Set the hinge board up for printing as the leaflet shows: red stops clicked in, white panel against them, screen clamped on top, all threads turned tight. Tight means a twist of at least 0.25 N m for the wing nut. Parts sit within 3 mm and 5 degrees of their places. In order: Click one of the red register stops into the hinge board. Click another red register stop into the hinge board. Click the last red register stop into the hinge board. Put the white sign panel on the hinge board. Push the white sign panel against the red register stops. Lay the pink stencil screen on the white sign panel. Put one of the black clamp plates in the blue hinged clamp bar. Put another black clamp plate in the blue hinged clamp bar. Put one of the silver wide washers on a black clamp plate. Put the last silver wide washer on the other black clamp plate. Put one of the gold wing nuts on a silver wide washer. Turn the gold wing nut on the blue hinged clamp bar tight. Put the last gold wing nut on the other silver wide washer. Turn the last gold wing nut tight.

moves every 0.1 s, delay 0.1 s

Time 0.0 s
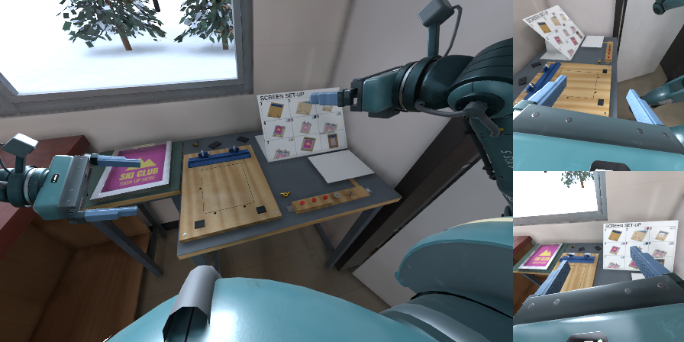C544 R544534348458531585588491547110e621567286 L438571315584538537530524408110e382586229 E485543

hold
E510500
E531501
E554501
E562501
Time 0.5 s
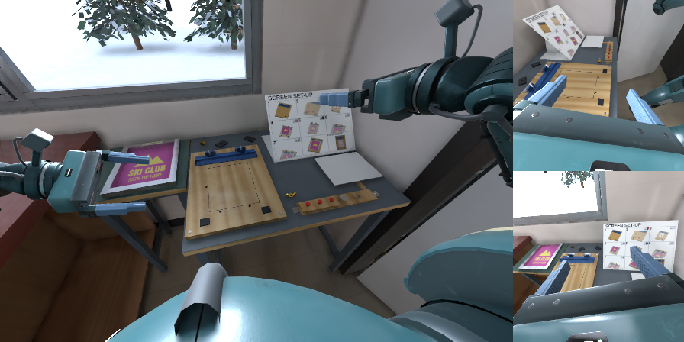C544 R552534345463531588591491541110e624567277 L444571319587538532523524406110e382586237 E488543

E548501
hold
hold
hold
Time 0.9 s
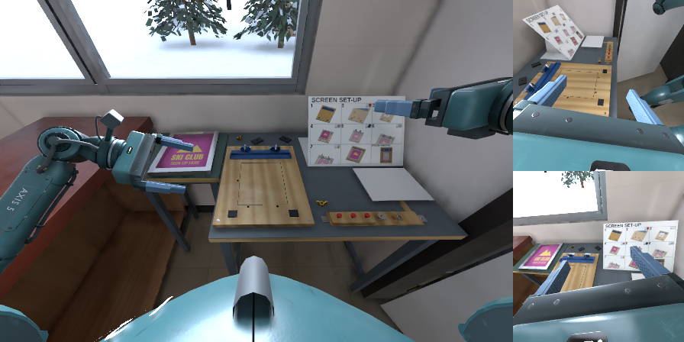C544 R573534333481531593597491523110e631567253 L463571329591538514505524403110e385586260 E500543

hold
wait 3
B499500492
B497500475
B494499457
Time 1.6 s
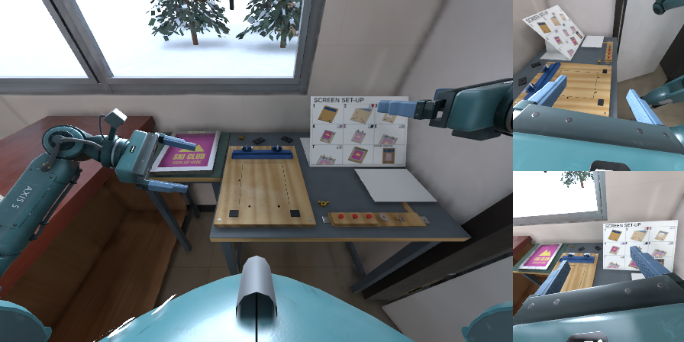C544 R574534333482531593597491522110e632567252 L463571329591538513504524403110e386586261 E500543

B492499447
B493499447
B494500457
B497500475
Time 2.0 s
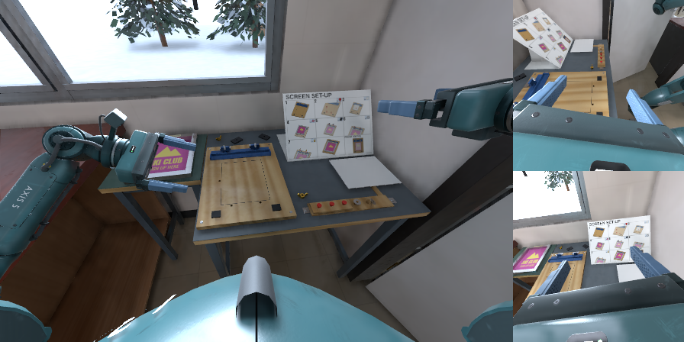C544 R574534333482531593597491522110e631567252 L463571329591538513504524403110e385586261 E500543

hold
hold
hold
hold
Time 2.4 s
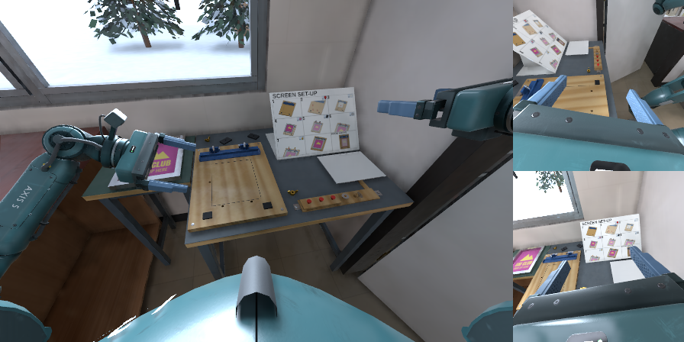C544 R574534333482531593597491522110e631567252 L463571329591538513504524403110e386586261 E500543

hold
hold
R499506503499500500495 L498501501499497500495
R499513506497500500482 L495503503498493500485
R498523511494499501500 L491505505496488501500
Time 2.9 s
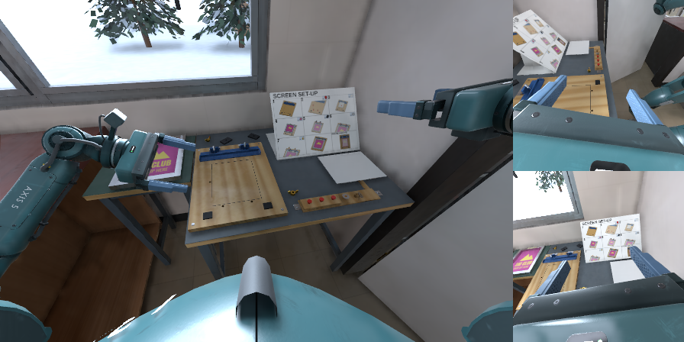C544 R573535333482532593597491522107e631567252 L463571329591539515506524403108e385586261 E500543

R496532514492499501475 L487506506494483502480
R493541516490499500500 L483507508493478502500
R490548516489498500472 L480508509492475502478
R487552514488497500500 L478507510492473502500
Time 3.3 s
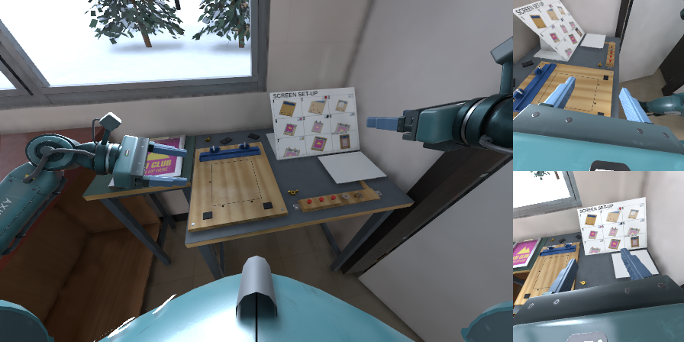C544 R572548339480542589597494524074e630570253 L458574332584542533529516406079e380582253 E500543

R485554510488497499474 L478507510492473502478e487482480
R484553505489497498500 L477507509492473502500e490484485
R483553501490497498483 L477508508491473501477
R482553498490496498500 L477510508491473501500
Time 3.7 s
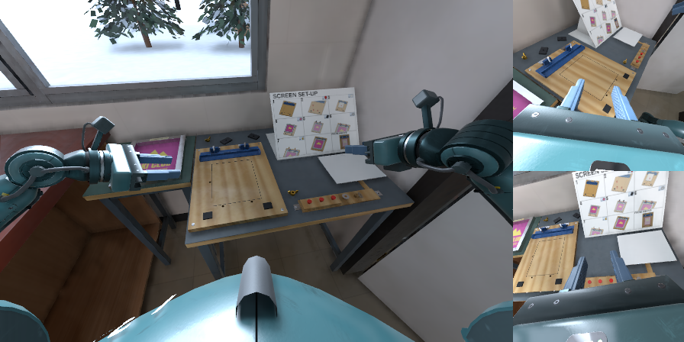C544 R566571343477557579596498529039e626577256 L448577336564550558563507423048e375575244 E500543

R482552496491496498500 L476513508492473502491
R482550494492496498500 L477516506491473502500
R483547492493496498500 L478517505492474502500
R485542491494496498500 L480518505493477502500
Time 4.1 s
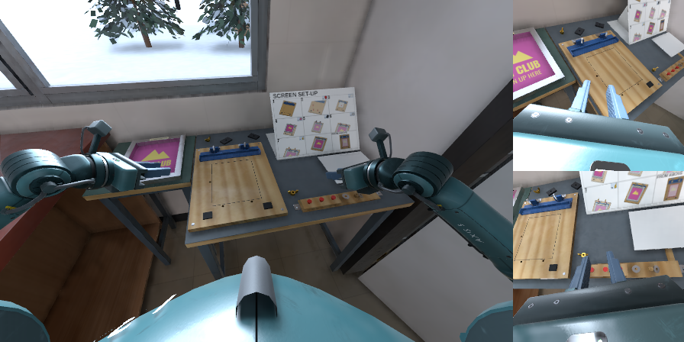C544 R558593342475567569594499535030e622585256 L438583339537560571588501453031e374573243 E500543

R487536491495496498500 L482518504494480502500
R489529493496497499500 L486515503495484501500
R491522494497498499500 L489513502496488501500
R494516495498499499500 L492510501497491501500
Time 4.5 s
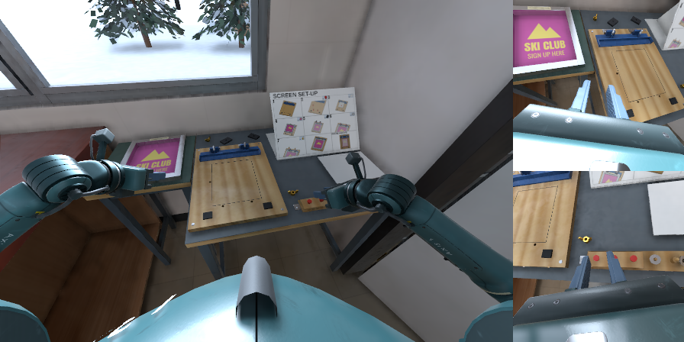C544 R552609339473573563592500540030e618590254 L430590341514567573598500482031e377578247 E500543

R496510497498499500500 L495506500498494500500
R498505499 L498503500
hold
hold
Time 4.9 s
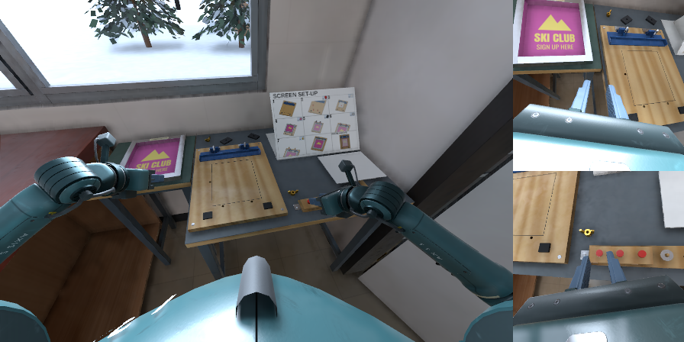C544 R550614337472575560591501541030e617592253 L428593341507569572600499491031e378580248 E500543

hold
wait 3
R498504505
R495508511501501500500
R494513514
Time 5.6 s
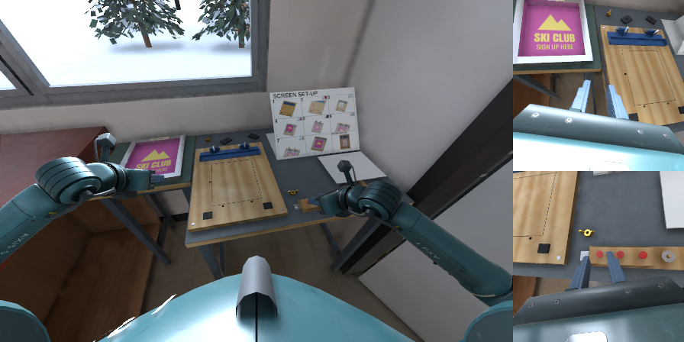C544 R549615339472575560591500541030e616592254 L428593341507569572600500491031e378580248 E500543

R494516513
R496516508500501500500
R499512504
R500507500
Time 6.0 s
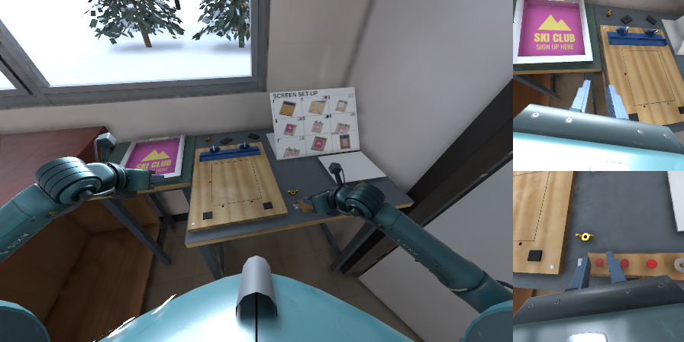C544 R547621343473574561592500540030e612596256 L428593341507569572600500491031e378580248 E500543

hold
hold
hold
R500500500500500500470
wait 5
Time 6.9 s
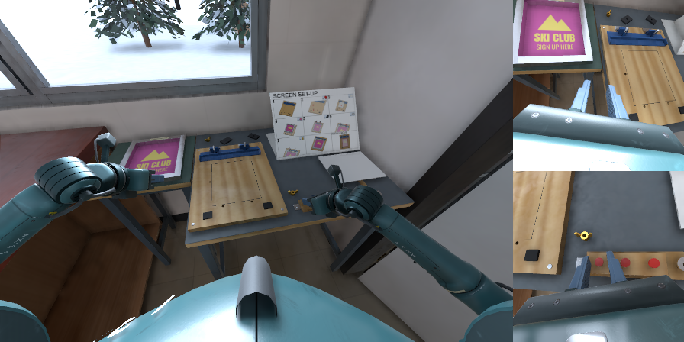C544 R547623343473574561592500540030e612597255 L428593341507569572600500491031e378580248 E500543

hold
hold
hold
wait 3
R500490500
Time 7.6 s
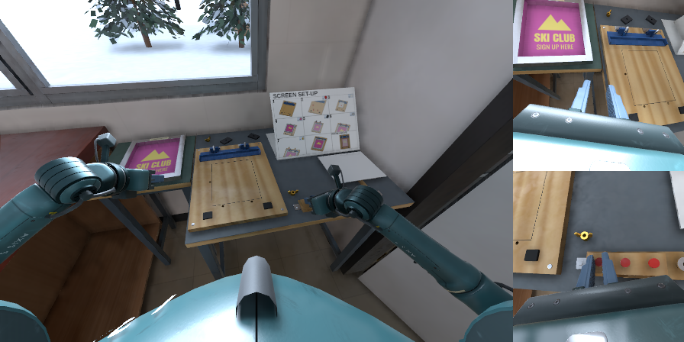C544 R547622343473574561592500540014e612597255 L428593341507569572600500491031e378580248 E500543

R498480501
R491475503
R480476506500499500500
R462484510500498500500
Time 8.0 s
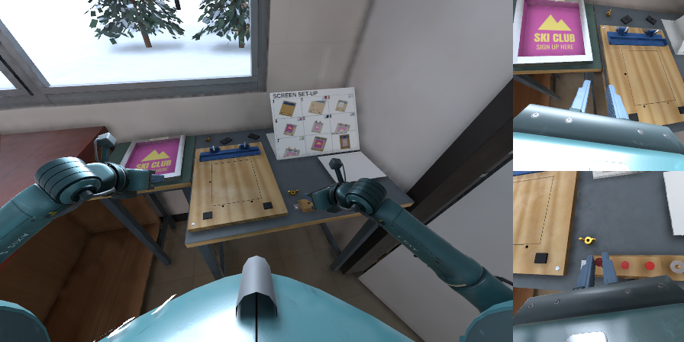C544 R546616344473574561592500540014e611596259 L428593341507569572600500491031e378580248 E500543

R448494514500497500500
R441500516500497500500
R439501516500497500500
R438501515501497500500
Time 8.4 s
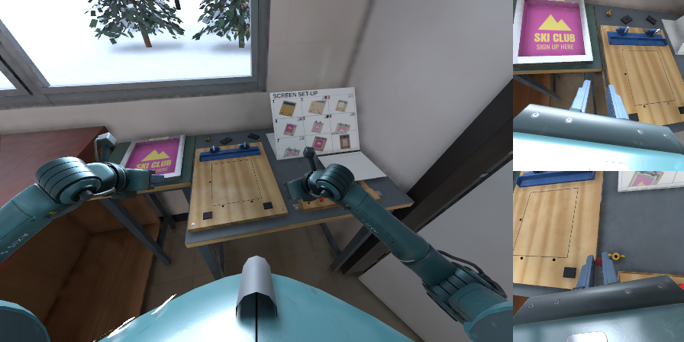C544 R526612349471575560590500543014e595600273 L428593341507569572600500491031e378580248 E500543

R439501515501498500500
R439500516500498500500e457489531
R439500516500497500500e466474537
R440501517500497501500e468468537
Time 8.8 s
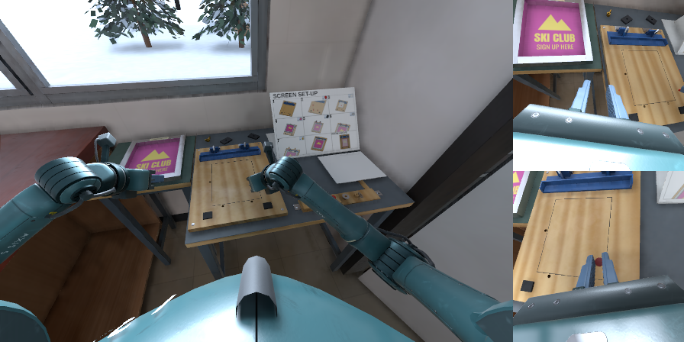C544 R499612356469575559589500546014e574600286 L428593341507569572600500491031e378580248 E500543

R440502516500497501500e465465533
R442501516500497501500e460465528
R446501515e457468520
R454504512500498501500e461472513
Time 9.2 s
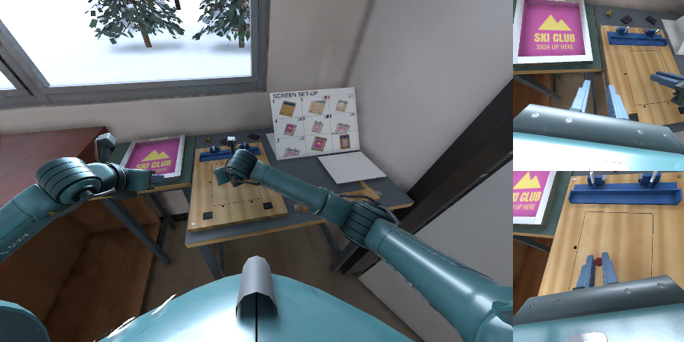C544 R473613363467575558586500550014e558585301 L428593341507569572600500491031e378580248 E500543

R464507510e468476508
R479509507500499501500e479487503
R490511503
R497508501
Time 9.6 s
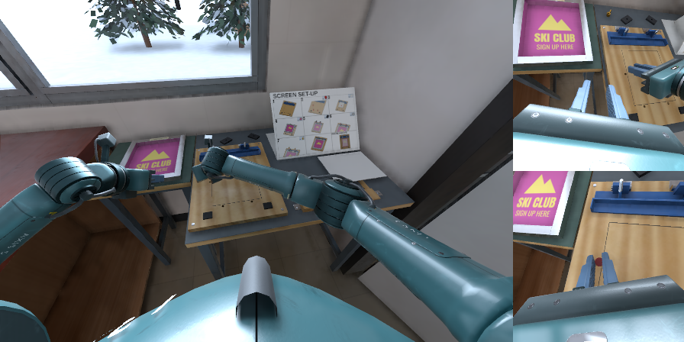C544 R457615367465574557585500552014e544575304 L428593341507569572600500491031e378580248 E500543

hold
hold
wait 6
R500501500
R500503499e501498501
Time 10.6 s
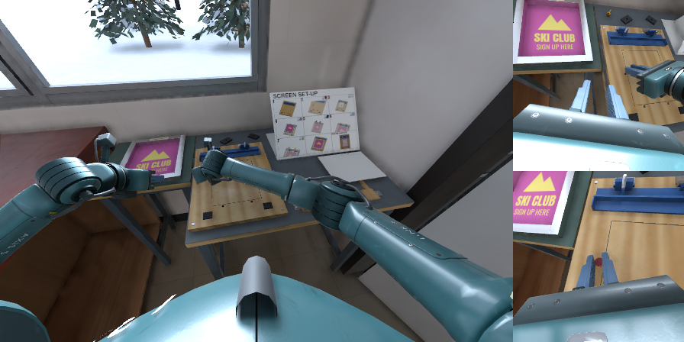C544 R456617368465574557585501552014e543576304 L428593341507569572600500491031e378580248 E500543

R500505499e501496502
R500504500e501495503
R500504500e500497502
R500504500
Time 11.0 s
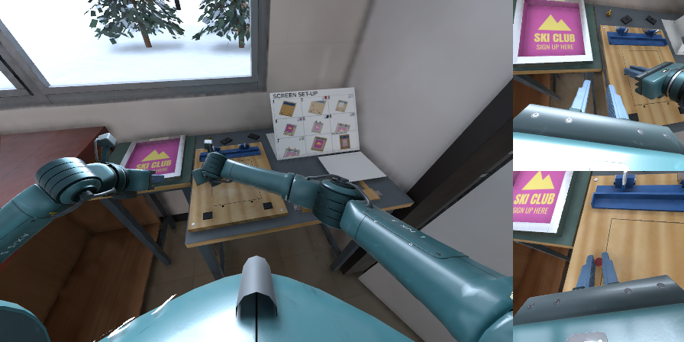C544 R456619367465574557585500552014e543575304 L428593341507569572600500491031e378580248 E500543

R500504500
R500504500
R500505500
R500506500
